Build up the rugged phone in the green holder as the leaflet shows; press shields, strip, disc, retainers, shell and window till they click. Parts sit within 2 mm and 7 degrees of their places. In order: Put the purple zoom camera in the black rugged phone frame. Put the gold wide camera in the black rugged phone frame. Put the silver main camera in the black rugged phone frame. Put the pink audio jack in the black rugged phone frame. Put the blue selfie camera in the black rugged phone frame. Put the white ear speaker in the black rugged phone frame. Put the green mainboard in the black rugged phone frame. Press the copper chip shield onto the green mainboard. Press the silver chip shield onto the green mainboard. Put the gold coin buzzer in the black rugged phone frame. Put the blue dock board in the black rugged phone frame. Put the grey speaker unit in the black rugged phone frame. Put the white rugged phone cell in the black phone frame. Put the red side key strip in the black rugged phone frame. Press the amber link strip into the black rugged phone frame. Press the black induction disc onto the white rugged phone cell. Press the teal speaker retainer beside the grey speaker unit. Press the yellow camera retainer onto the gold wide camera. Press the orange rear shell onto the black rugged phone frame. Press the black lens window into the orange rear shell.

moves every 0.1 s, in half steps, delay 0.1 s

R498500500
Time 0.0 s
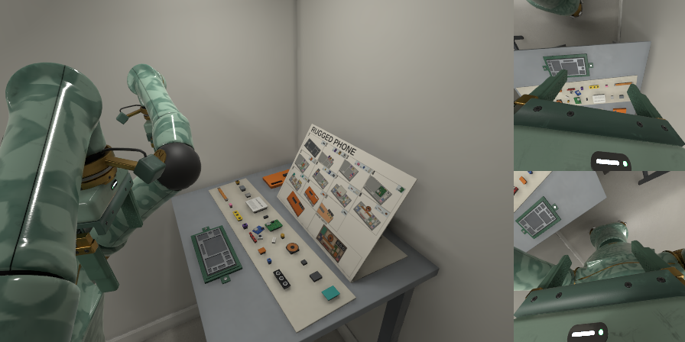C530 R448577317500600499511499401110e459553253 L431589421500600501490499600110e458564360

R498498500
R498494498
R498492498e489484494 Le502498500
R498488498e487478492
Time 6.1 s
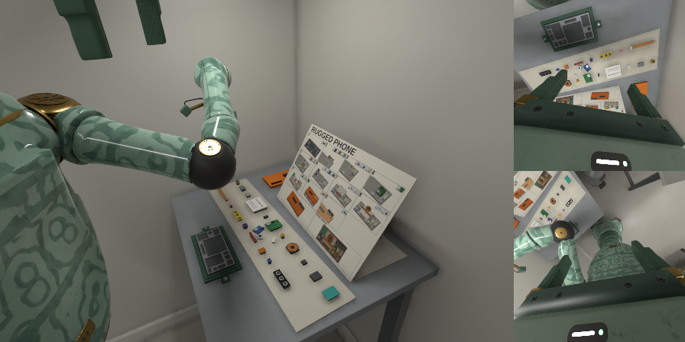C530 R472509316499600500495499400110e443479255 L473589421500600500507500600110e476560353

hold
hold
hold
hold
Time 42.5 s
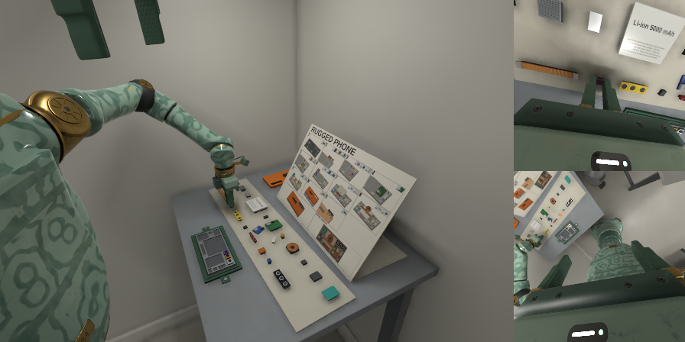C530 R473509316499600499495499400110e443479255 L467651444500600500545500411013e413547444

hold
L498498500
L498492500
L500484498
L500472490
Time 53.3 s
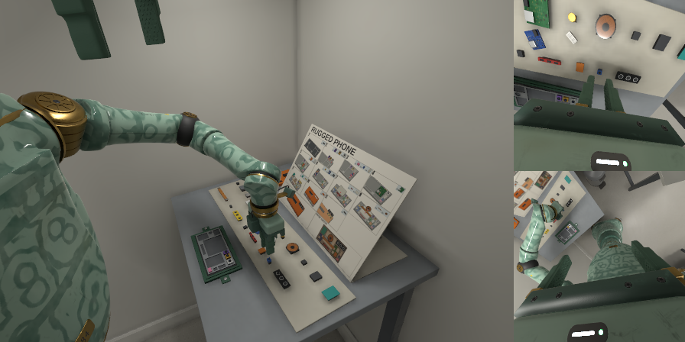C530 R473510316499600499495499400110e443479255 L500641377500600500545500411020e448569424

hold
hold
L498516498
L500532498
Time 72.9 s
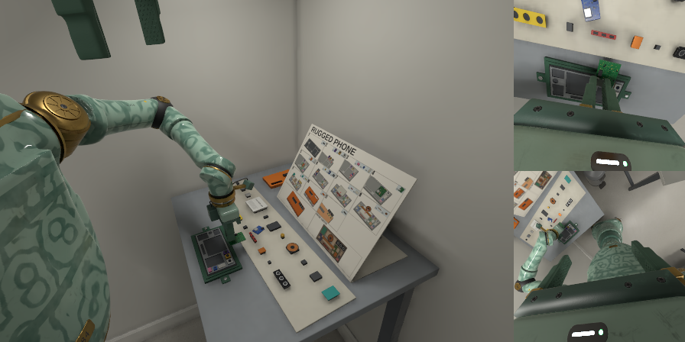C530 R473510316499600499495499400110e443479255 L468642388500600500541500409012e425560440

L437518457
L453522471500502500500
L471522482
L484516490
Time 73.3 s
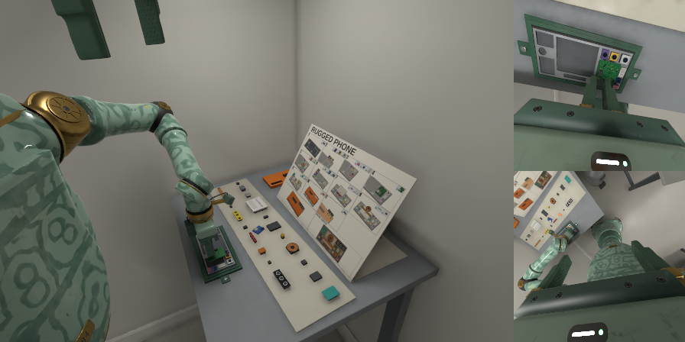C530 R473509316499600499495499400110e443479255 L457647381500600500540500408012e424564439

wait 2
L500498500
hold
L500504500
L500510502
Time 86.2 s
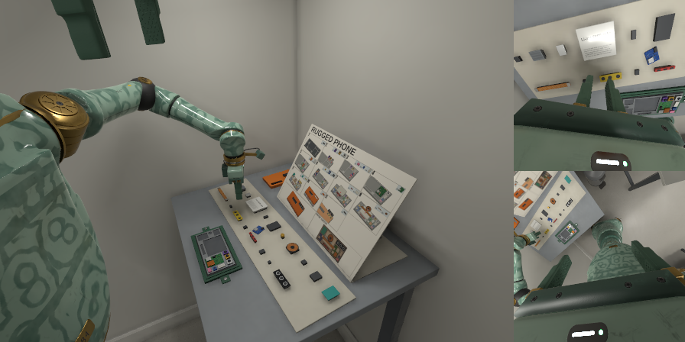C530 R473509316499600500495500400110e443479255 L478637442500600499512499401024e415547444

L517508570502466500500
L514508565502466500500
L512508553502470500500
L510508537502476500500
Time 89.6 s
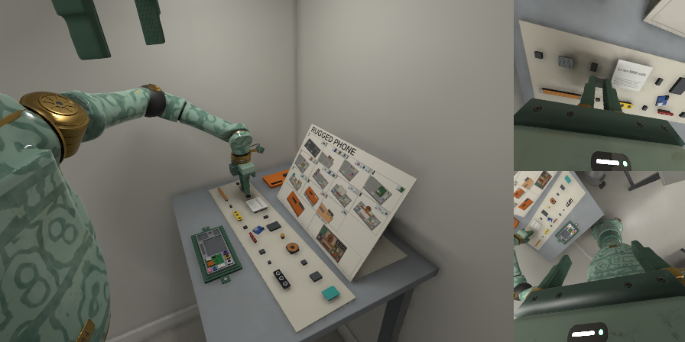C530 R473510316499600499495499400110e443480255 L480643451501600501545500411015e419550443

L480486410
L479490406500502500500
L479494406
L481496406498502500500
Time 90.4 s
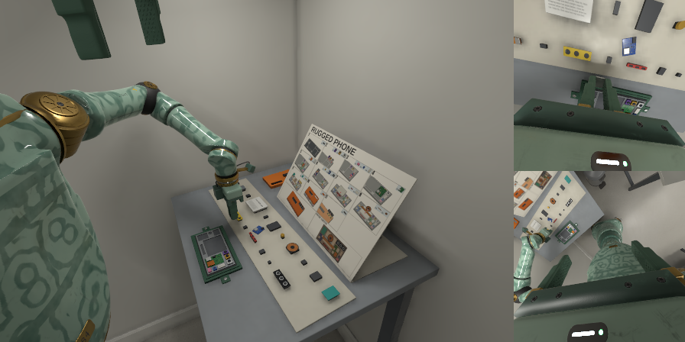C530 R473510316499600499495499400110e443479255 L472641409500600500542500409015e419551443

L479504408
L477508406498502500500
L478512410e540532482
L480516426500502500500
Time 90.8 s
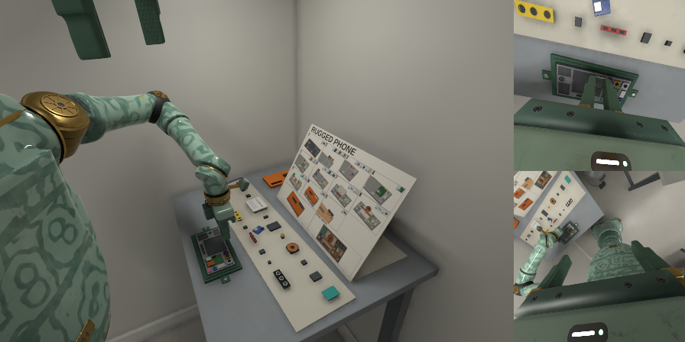C530 R473510316499600499495499400110e443480255 L468643389500600500541500409015e426558440

L483518444500502500500
L486520464
L492518477
L496510490
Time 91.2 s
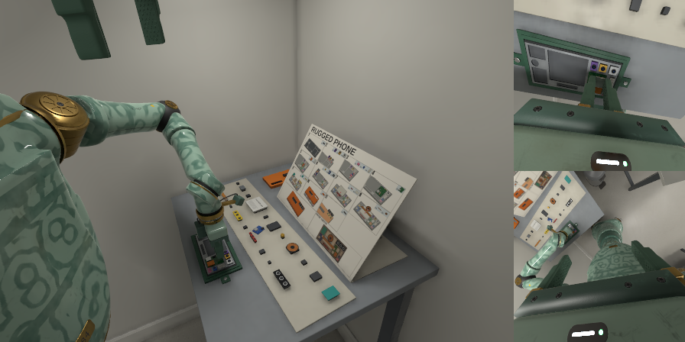C530 R473509316499600499495499400110e443479255 L465647380500600500540500409015e431563436

hold
L498500500
hold
hold
L500504500
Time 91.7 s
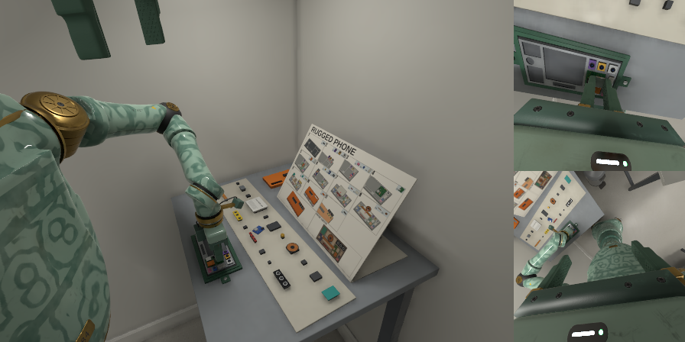C530 R473509316499600499495499400110e443480255 L465648380500600500540500409015e431564436

L498510498500502500500
L498510498
L500508500
L500506500
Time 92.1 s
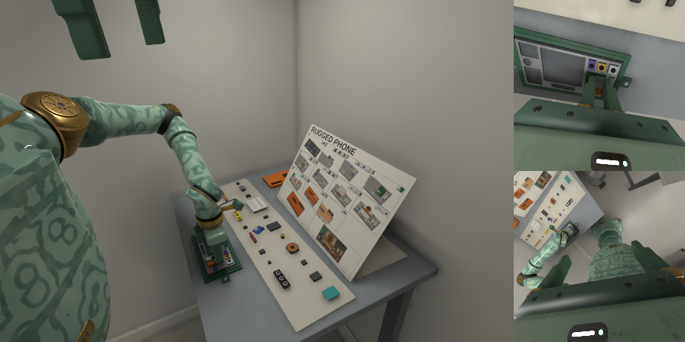C530 R473509316499600499495499400110e443480255 L465650380500600500540500408015e431565436

L498504500
L498502498
hold
L500500500
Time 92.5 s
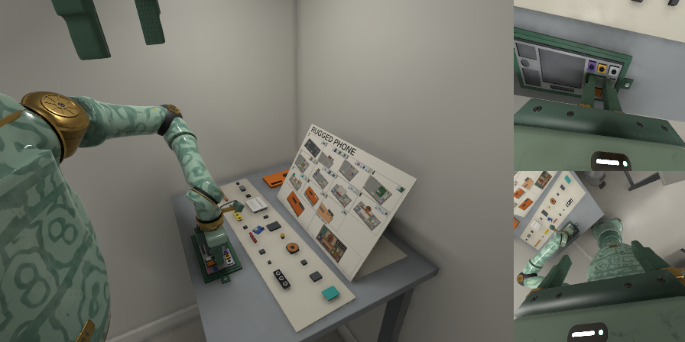C530 R473509316499600499495499400110e443480255 L464651379500600500540500408015e431565436

hold
L500500500500500500510
L500500500500500500505
hold
hold
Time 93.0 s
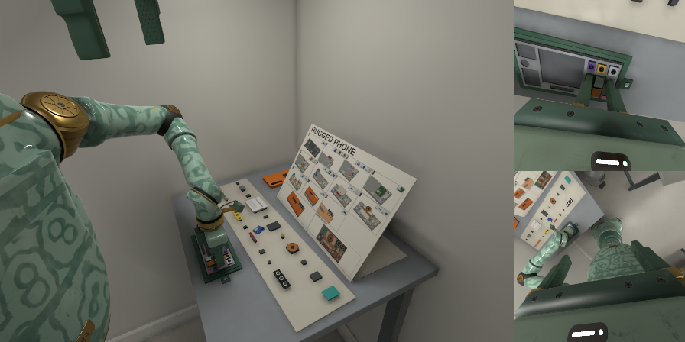C530 R473509316499600499495499400110e443480255 L465651380500600500540500408020e431565436

L498498500
L498494500
L500490500
hold
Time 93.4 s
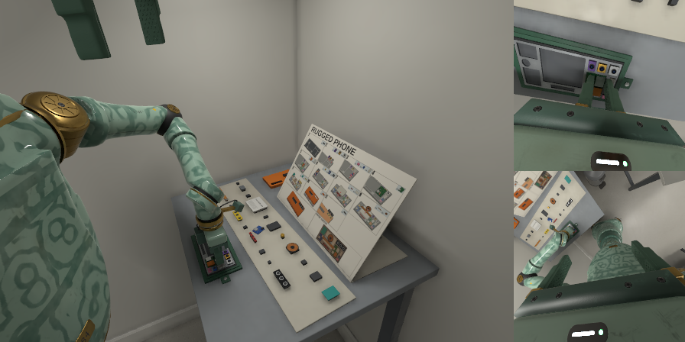C530 R473510316499600499495499400110e443480255 L464650380500600500540500408020e431565436

hold
hold
L498498500500500500480
hold
L500500498
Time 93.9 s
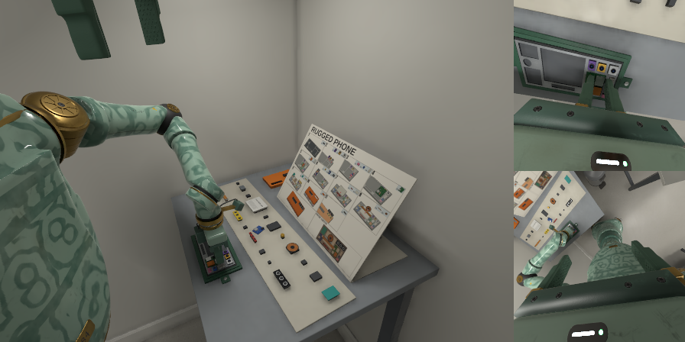C530 R473509316499600499495499400110e443480255 L464649380500600500540500408002e431564436

hold
hold
L498504500
L498508500
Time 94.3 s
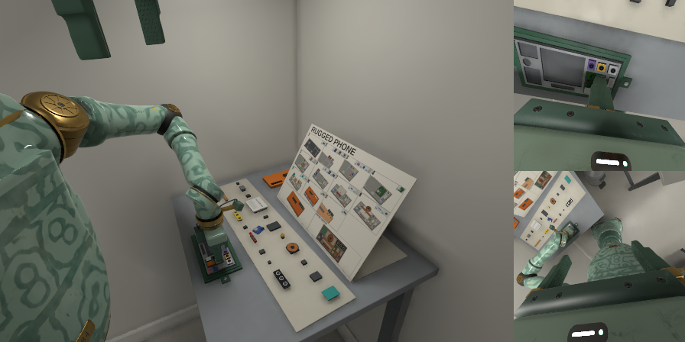C530 R473510316499600499495499400110e443480255 L464649379500600500540500408000e431565436

L500510500
L500510498
L500512500
L500514500
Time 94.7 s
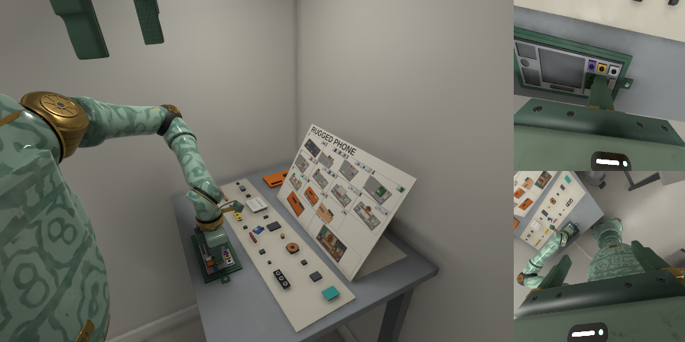C530 R472509316499600500495500400110e443479255 L464651380500600500540500408000e431565436

hold
hold
L500500500500500500521
L500486500
L509472505
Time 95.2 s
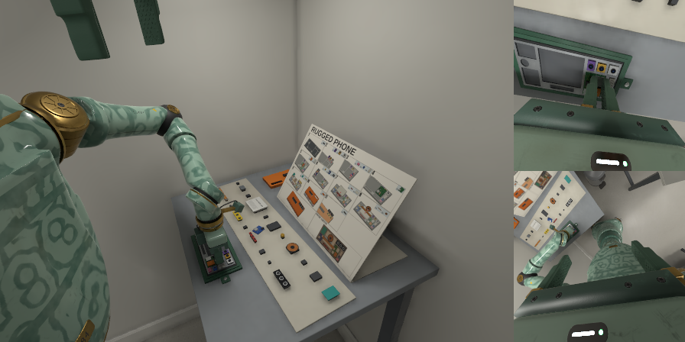C530 R473510316499600499495499400110e443480255 L465650380500600500540500408021e431565436

L522464509500498500500
L540464520500488500500
L555468530500478500500
L569478538500472500500
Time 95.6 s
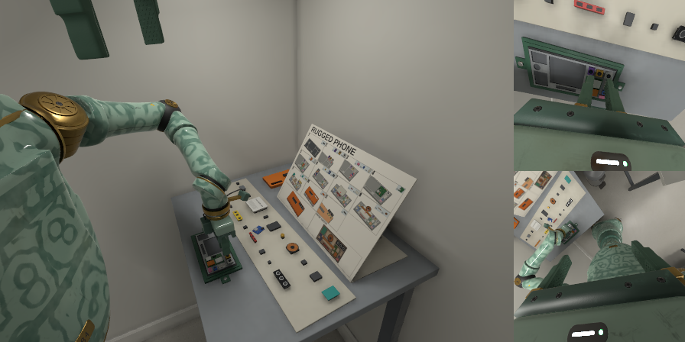C530 R473509316499600499495499400110e443479255 L473642384500600500548500412021e431561437

L578490544500470500500
L584496545500470500500
L588500543500470500500
L587500539502472500500
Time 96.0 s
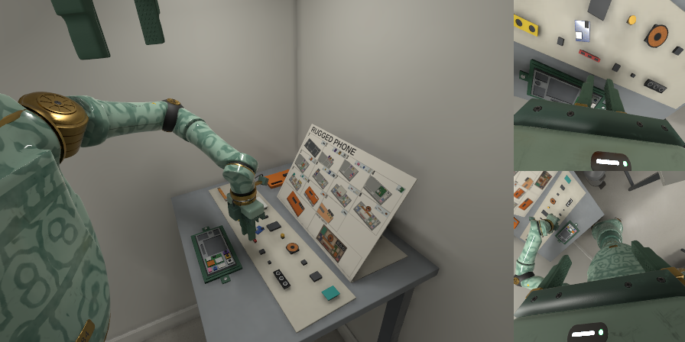C530 R473509316499600499495499400110e443479255 L491641394500600499567500425021e436562434

L585496535502474500500
L575496529502478498500e541502475
L560498523502482498500
L543500517502488500500
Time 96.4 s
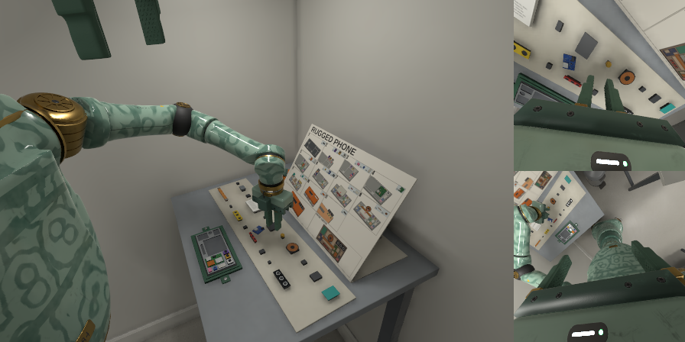C530 R473510316499600499495499400110e443480255 L508640400500600500579500438021e445563429

L528502510500494500500
L513500504
hold
L500500500502500498500
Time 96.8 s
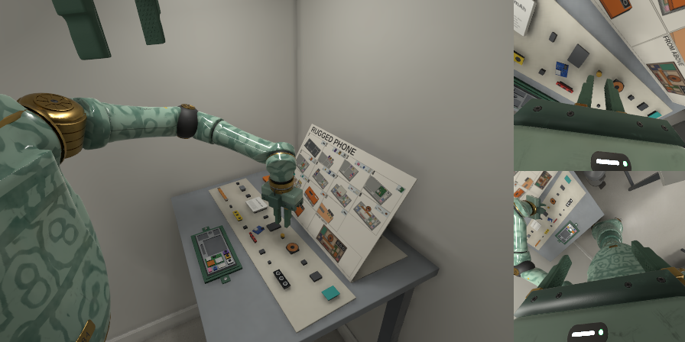C530 R473509316499600499495499400110e443480255 L511640402500600499580500440021e447564427

hold
hold
L497514496
L495530495
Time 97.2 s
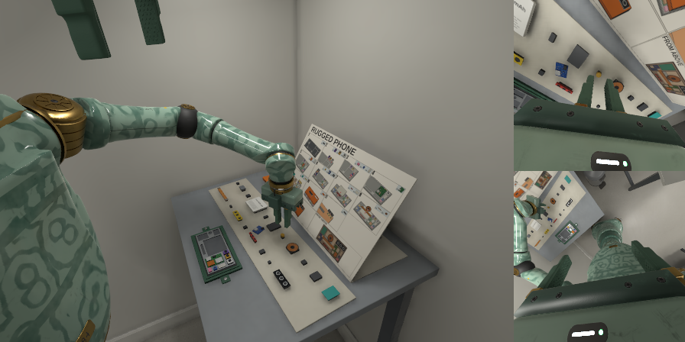C530 R473509316499600499495499400110e443480255 L511642401500600500580500441021e447565427

L495534497
L496532499
L498524500
L498518500
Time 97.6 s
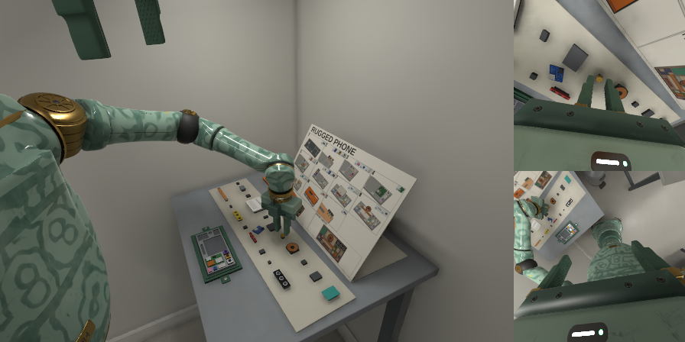C530 R473510316499600499495499400110e443480255 L511649401500600500580500441021e448568425

L500512498
L500508498
hold
hold
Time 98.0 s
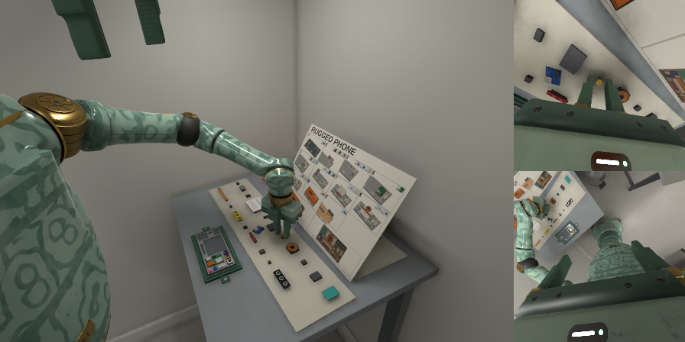C530 R473509316499600499495499400110e443480255 L511651401500600500580500440021e448569424

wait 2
L500500500500500500493
hold
L498500500500500500494
L498498500
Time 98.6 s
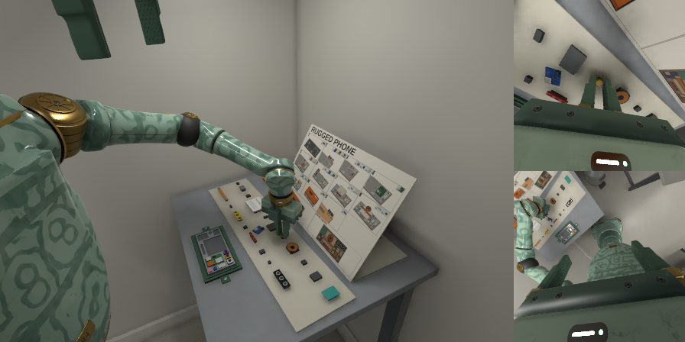C530 R473510316499600499495499400110e443480255 L511651401500600500580500441011e448569424

L500498500500500500496
hold
hold
L498492500
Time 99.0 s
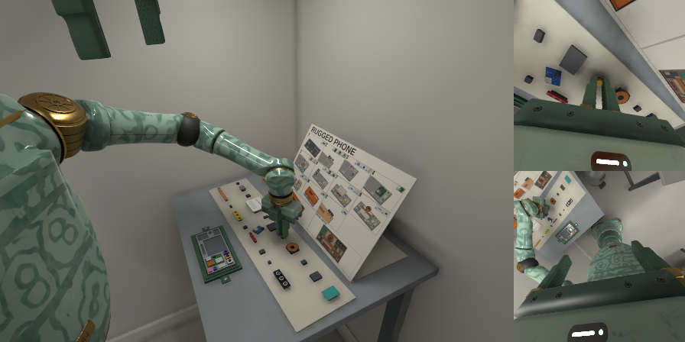C530 R473510316499600499495499400110e443480255 L511651401500600500580500441011e448569424

L496482501
L490474504
L479468505500502500500
L459466513500508500500
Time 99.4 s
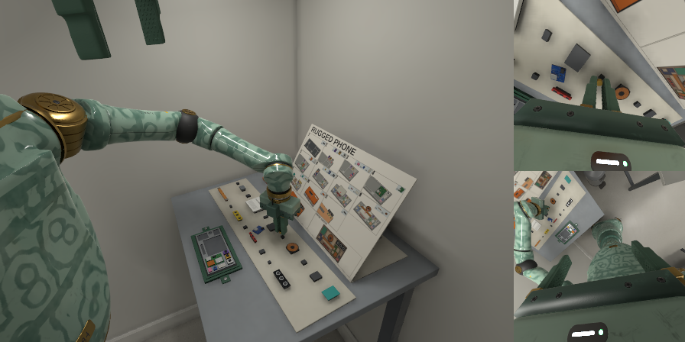C530 R473510316499600500495499400110e443480255 L508646402501600500580500440011e445566427

L440468518498516502500
L424472518498522502500
L414476520500524500500
L408484519500526500500
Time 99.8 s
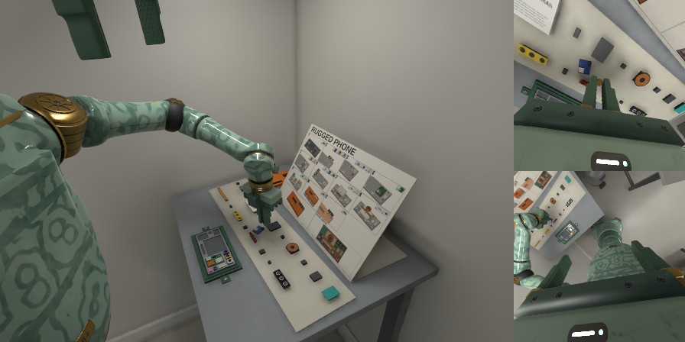C530 R473510316499600500495499400110e443480255 L493640406501600500570500429011e433559437

L405492515498526502500
L405500511498524502500
L406506507498524502500
L408516505500526500500
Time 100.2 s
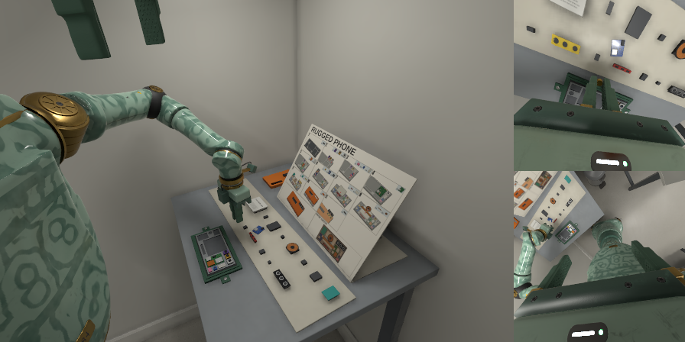C530 R473509316499600500495499400110e443480255 L472639409500600500555500417011e419551443

L411522502500526500500
L425524500498520500500
L445526499498514500500
L463524498500508500500
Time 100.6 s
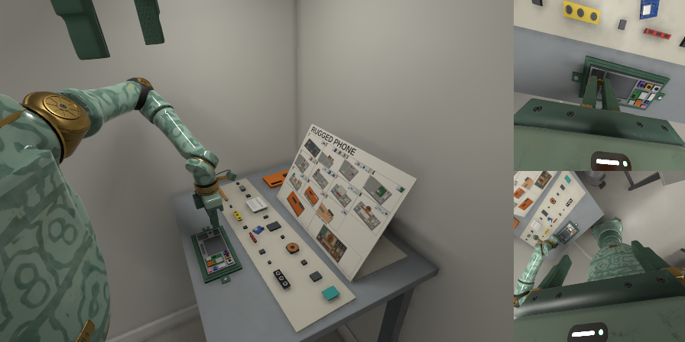C530 R473509316499600500495499400110e443480255 L456645409500600500541500409011e411546445

L477520498
L488512498
hold
hold
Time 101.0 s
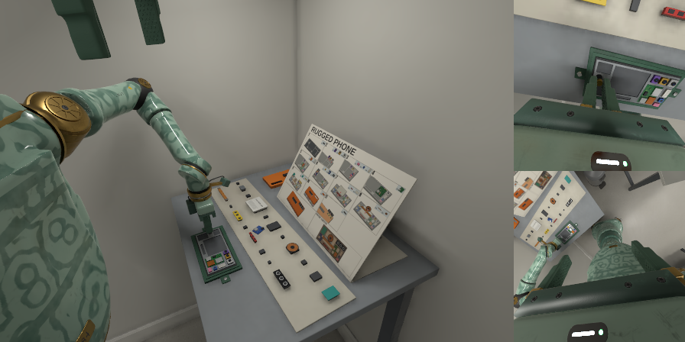C530 R473509316499600499495499400110e443480255 L453648409501600500540500408011e411546445

hold
L503506504
L505512505
L503514504
L500512502
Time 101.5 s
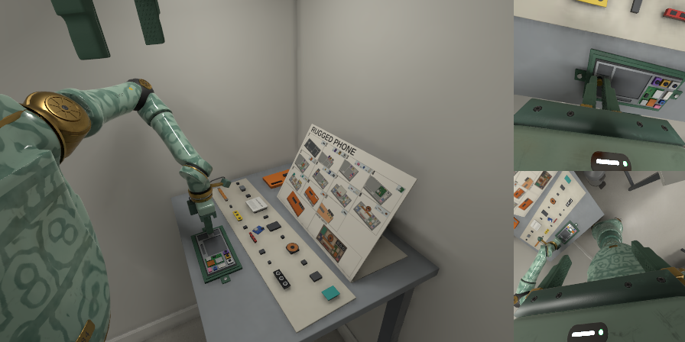C530 R473509316499600499495499400110e443480255 L454650409500600500540500408011e412548445

L500508500
L500508500
hold
hold
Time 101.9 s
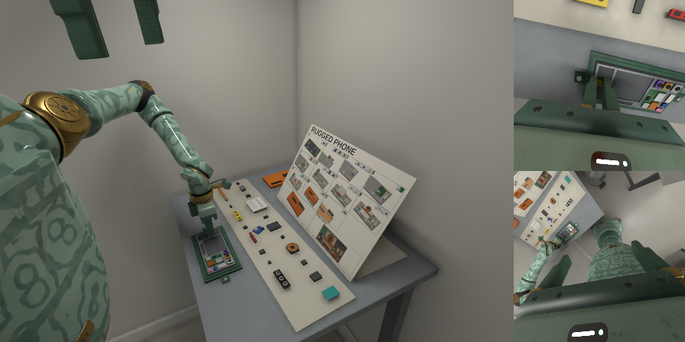C530 R472509316499600500495500400110e443480255 L454651409501600500540500408011e413548444

hold
hold
L500500500
hold
hold
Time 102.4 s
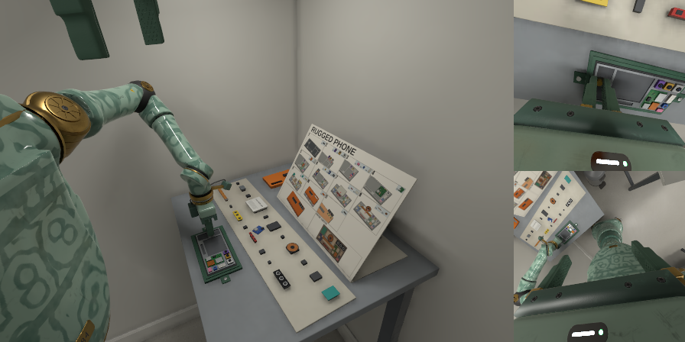C530 R473510316499600500495499400110e443480255 L454651409500600500540500408011e413548444

hold
L500500500500500500510
L500500500500500500505
hold
hold
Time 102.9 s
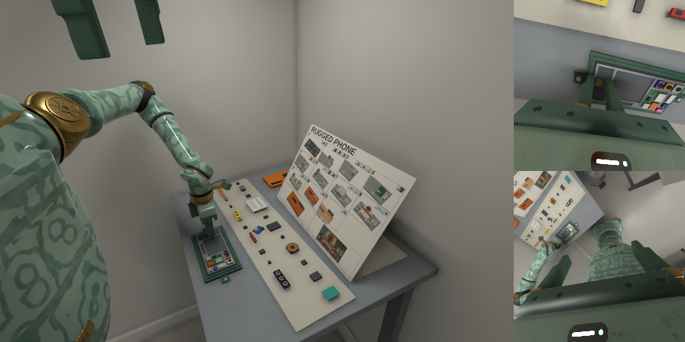C530 R473509316499600499495499400110e443480255 L454651409500600500540500408016e413548444

hold
L500494500
L500486500
L508476501
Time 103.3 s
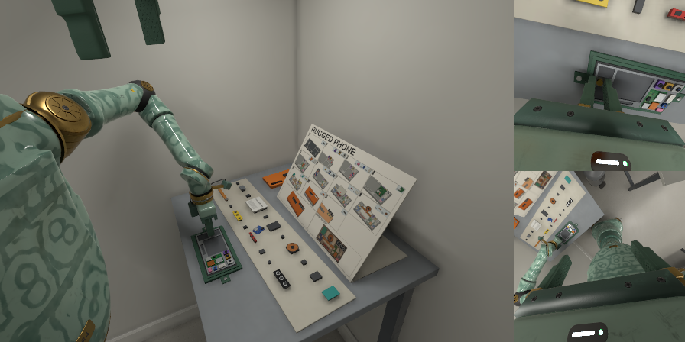C530 R473510316499600499495499400110e443480255 L454650409500600500540500408016e412547445

L516468499
L531466501500492502500
L547468503500482502500
L564476506500476500500
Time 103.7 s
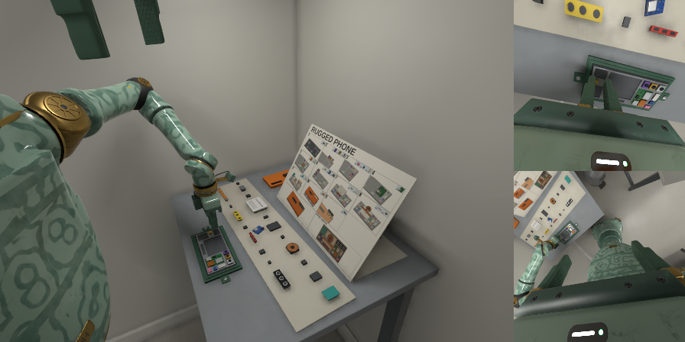C530 R473509316499600499495499400110e443480255 L460643410500600500546500411016e413547444

L576484508500472500500
L584490505500472500500
L585496503502474500500
L577500500502478500500
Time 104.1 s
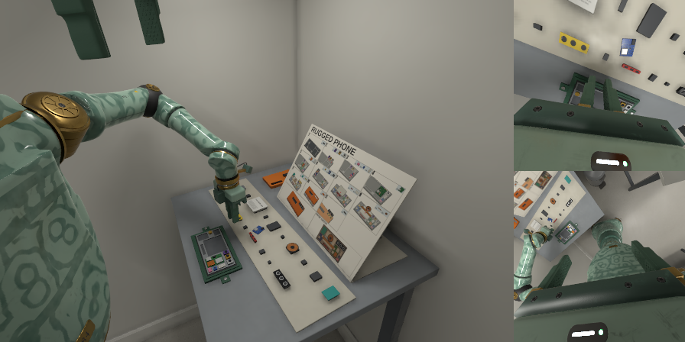C530 R473509316499600499495499400110e443480255 L478641411500600500564500423016e422553442

L562502498500482500500
L544504499500486498500
L528506500502492498500
L514504500502496500500
